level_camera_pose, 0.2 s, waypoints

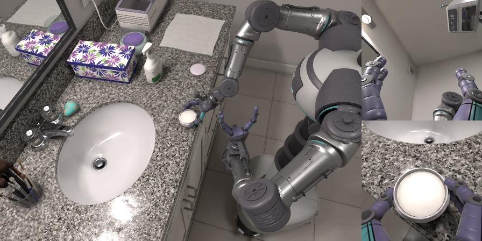R -21 771 534, -78 57 -26, -31 0 95, 55, tips 0 -35 96, 8 30 97, -8 32 97. L 108 565 396, -5 -96 27, 99 0 17, 78, tips 0 45 96, 8 -44 97, -8 -44 97. Camera 803, -5 83 56, 100 6 0
R495693383422557474469500595055t500500500i500500500m500500500 L527641349495404527599500517078t500500500i500500500m500500500

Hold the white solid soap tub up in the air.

R495683383422557474469501595040t500510500i500492500m500492500 Lt500500499
